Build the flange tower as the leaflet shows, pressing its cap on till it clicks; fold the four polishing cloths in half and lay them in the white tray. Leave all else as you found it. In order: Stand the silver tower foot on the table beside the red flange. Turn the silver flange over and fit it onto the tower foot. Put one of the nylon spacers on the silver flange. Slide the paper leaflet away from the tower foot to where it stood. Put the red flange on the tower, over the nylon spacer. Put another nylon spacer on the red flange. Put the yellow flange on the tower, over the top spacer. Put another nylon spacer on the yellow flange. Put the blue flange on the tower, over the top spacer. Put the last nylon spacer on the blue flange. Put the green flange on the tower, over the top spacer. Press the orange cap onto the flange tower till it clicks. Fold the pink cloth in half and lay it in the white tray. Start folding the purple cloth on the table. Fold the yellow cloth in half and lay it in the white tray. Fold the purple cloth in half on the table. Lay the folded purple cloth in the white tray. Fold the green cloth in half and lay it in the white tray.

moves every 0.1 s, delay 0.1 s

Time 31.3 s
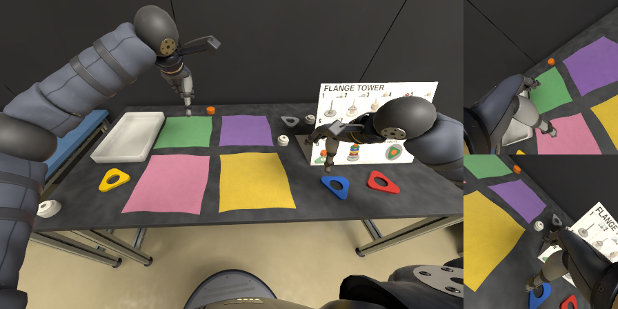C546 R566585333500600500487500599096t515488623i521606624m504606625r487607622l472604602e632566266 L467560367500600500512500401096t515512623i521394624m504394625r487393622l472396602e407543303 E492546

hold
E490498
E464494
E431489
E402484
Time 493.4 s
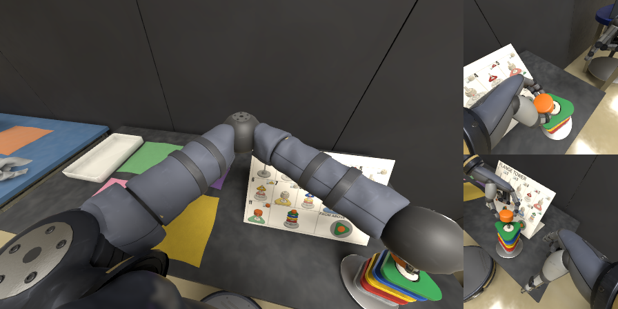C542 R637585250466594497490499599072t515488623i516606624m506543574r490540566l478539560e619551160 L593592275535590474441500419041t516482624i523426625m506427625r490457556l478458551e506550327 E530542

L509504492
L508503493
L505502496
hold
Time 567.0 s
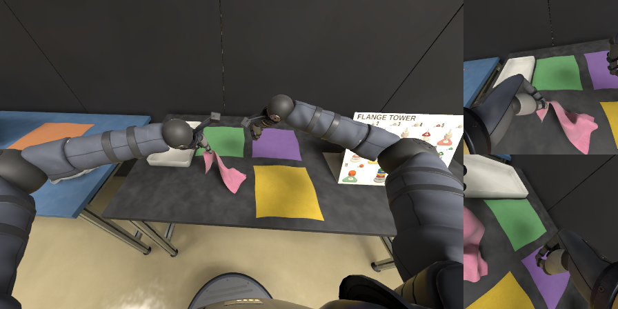C546 R525603376507600506461497592000t510542622i517548624m506543573r490540564l479539558e601565310 L479603358536593512534499406000t515457626i516444627m506455563r489457555l478458551e396558296 E492546

R499501496499502501500t507504497i503499498r500500499l501500500 L498501500500502500500
R498502492499505502500t502479506i498528509m500500502r500500502l500500502 L497503501500504500500
R497503488499508504500t500466508i500540510l500499502 L495504501500505500500
R497504485498509505500t500466507i498537507m500500503 L494505500500506500500
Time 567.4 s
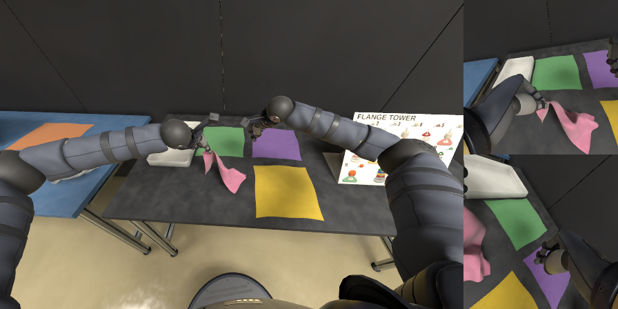C546 R524604374506600505464497593000t511551617i521538618m506544571r490540563l479539557e601565310 L478604358536593510531499405000t515457626i516444627m506455563r489457555l478458551e395558295 E492546

R497505484498509505500t502479503i495521501r500500502l500500502 L494506500500507500500
R497504484498510504500t503492501 L494506501500507500500
R496504484498510504500t503498500i498502500r500500501l500500501 L494506501500507500500
R495505485498509505500t502500500 L494506501500507499500
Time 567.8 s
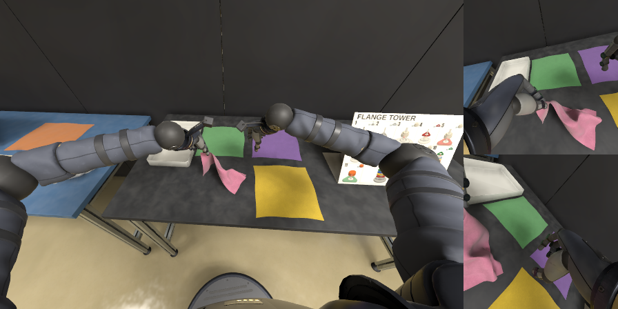C546 R522606368499600502478498598026t512518624i518575625m506544574r490540566l479539560e602568309 L476606359537593507522499402000t515457626i516444627m506455563r489457555l478458551e391559293 E492546

R496505485498509505500i498499500 L493505501500507499500
R496505485498510504500t501506500i499497500 L494505501499507500500
R495506485498510504500t501505500i499491500 L495506501499507500500
R494506486499509504500t501505500i499496500 L494506501500507500500
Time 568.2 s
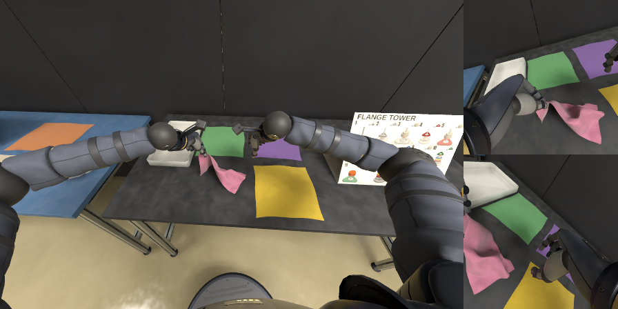C546 R520608361492600500493499600025t514519624i516575625m506544574r490540566l479539560e602571308 L473609359537593502511498401000t515457626i516444627m506455563r489457555l478458551e388560290 E492546

R493507486499509503500t500504500i499496500 L494506501500507500500
R493508486500510502500t500504500i499497500 L494506501500507500500
R492508486500510502500t500499500i500499500 L494506501500507500500
R492509487500510502500t501510498i501489498m500500499r500500499l500500499e491506504 L494505501499507500500
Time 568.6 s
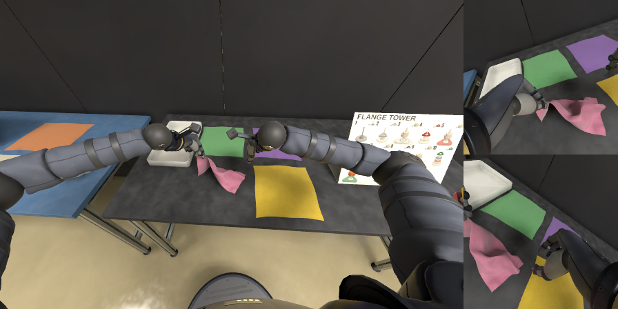C546 R517611355487599501507500600016t515525624i515569625m506544574r490540566l479539560e600574308 L471611359537593498500498400000t515457626i516444627m506455563r489457555l478458551e386561288 E492546

R492509488500509502500t500501500i500499500m500500501r500500499l501500500 L495505500499507500500
R492508488500509502500t501511498i501490498m500500499r500500498l500500499 L494505501500507500500
R492509487500510503500t500498501i500502501m500500501r500500501l501500500 L494506501500507500500e498499498
R492509487500510502500i500503501r500500501 L494506501500507500500e498499498
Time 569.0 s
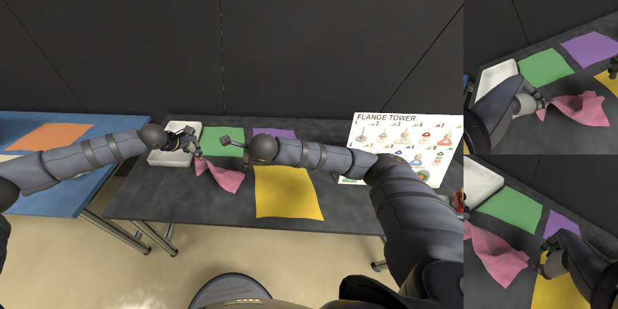C546 R514615349484599503522500598009t515530624i515564625m506543574r490540565l479539559e595578310 L468614360537593493490497401000t515457626i516444627m506455563r489457555l478458551e385561287 E492546

R492509487500510502500l500500501 L494505501500507500500e498500498
R492508488500509502500i499503500 L495505501500506500500e498501498
R494506491500507502500t500499500 L496504501500504500500e499500499
R496504493499504501500t500499500 L497502500500503500500
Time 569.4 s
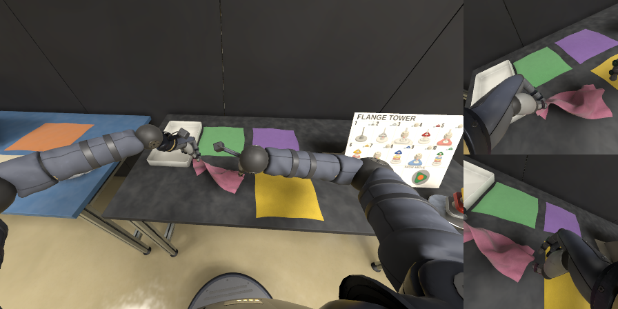C546 R510618344481598506536501593011t515528624i515566626m506544575r490540566l479539560e590582311 L466616360536593489479497402000t515457626i516444627m506455563r489457555l478458551e384561286 E492546

R499502497500502500500 L499501500
hold
R500500500500500500500
hold
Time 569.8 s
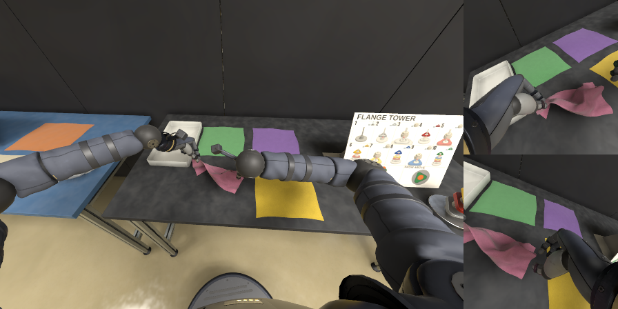C546 R509620342480598507540502592012t515528624i515566625m506544575r490540566l478539560e588584311 L465617360535593489477497403000t515457626i516444627m506455563r489457555l478458551e384561286 E492546

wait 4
R498505499
R496512499 L500499499
R493518498501500500500
R492521498 L500500500
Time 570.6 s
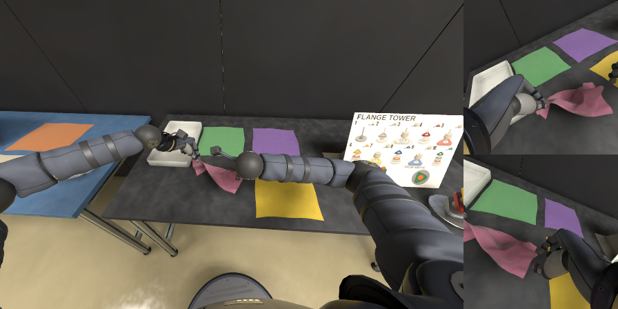C546 R508622342480598507540502592012t515527624i515566625m506544575r490540566l478539560e588585311 L465617360535593488477497403000t515457626i516444627m506455563r489457555l478458551e384561286 E492546

R492522498501500499500
R493521498e493508499
R495519499501500500500e495506499
R496516500
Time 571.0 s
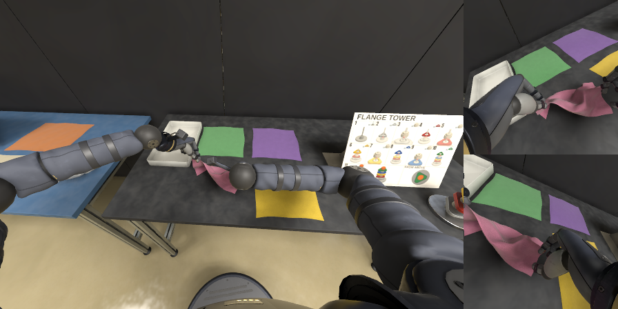C546 R505632342481598508540500592012t515527624i515566625m506544575r490540566l478539560e584590310 L465617360535593489477497403000t515457626i516444627m506455563r489457555l478458551e384561286 E492546

R498514499
R499511499
R500508499
R500505500
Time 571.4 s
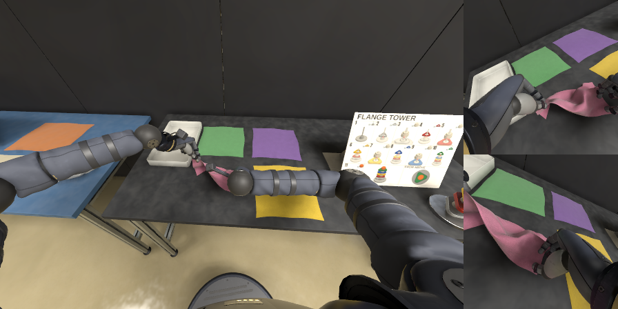C546 R504638341481598509540500592012t515527624i515566625m506544575r490540566l478539560e583592309 L465617360535593489477497403000t515457626i516444627m506455563r489457555l478458551e384561286 E492546

hold
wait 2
R500500500
R500501500
hold
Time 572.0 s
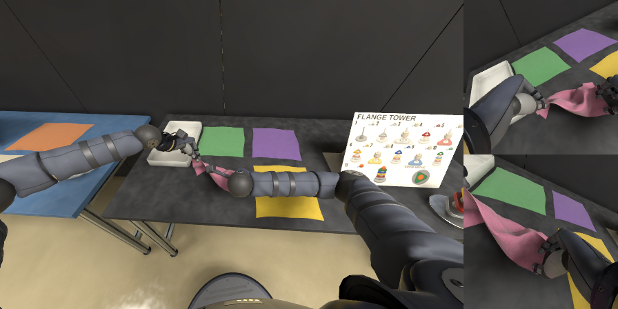C546 R503639342481598509540500592012t515527624i515566625m506544575r490540566l478539560e583593309 L465617360536593489477497403000t515457626i516444627m506455563r489457555l478458551e384561286 E492546

hold
R500501500
hold
hold
R500501499
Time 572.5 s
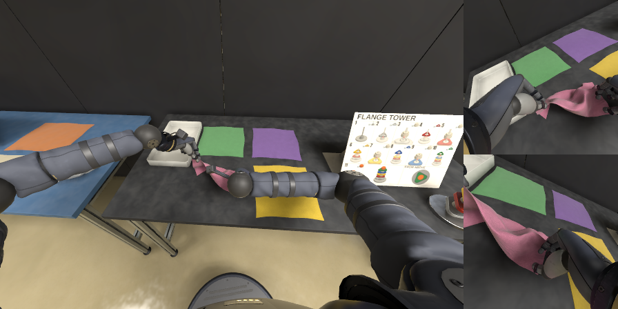C546 R504640342481598509540500592012t515527624i515566625m506544575r490540566l478539560e583593309 L465617360535593489477497403000t515457626i516444627m506455563r489457555l478458551e384561286 E492546

R499501496
R496501492500501500500
R494501488
R494501487500501500500
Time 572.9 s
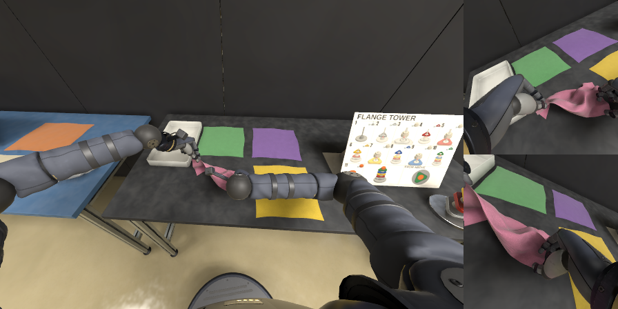C546 R502640339481598509541499591013t515528624i515567625m506544575r490540566l478539560e582594308 L465617360535593489477497403000t515457626i516444627m506455563r489457555l478458551e384561286 E492546

R494501487500501500500
R494501486500501500500i500499500
R494501486500501500500
R494501487500501500500i500498500
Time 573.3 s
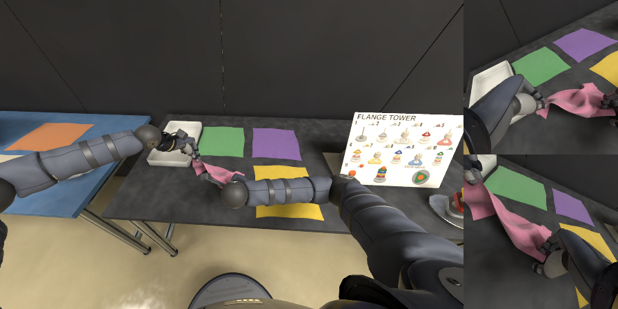C546 R500640334481598510542499591013t515527624i515568625m506544575r490540566l478539560e579596308 L465617360535593488477497403000t515457626i516444627m506455563r489457555l478458551e384561286 E492546

R494501487499501500500
R494501487499501500500
R494501486500502500500i501497500
R494501486
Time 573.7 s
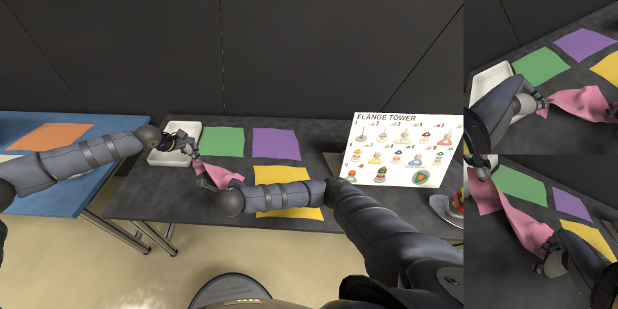C546 R497640328481598510544499590013t515527624i515567626m506544575r490540566l478539560e576599308 L465617360535593488477497403000t515457626i516444627m506455563r489457555l478458551e384561286 E492546

R493501487
R493501487499501500500i500496499
R494501486
R493501486499501500500i500495499
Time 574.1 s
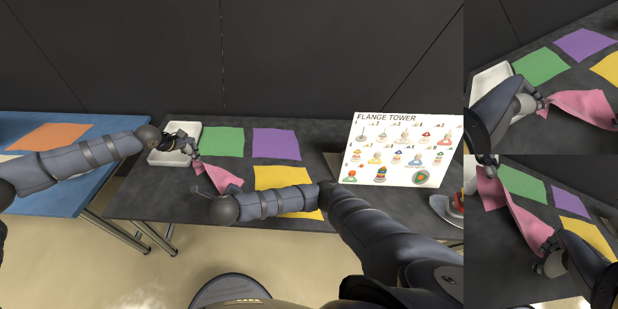C546 R494640323481598510545499589013t515527624i515567626m506544575r490540566l478539560e571602307 L465617360535593488477497403000t515457626i516444627m506455563r489457555l478458551e384561286 E492546

R495501489
Ri500496499
hold
hold
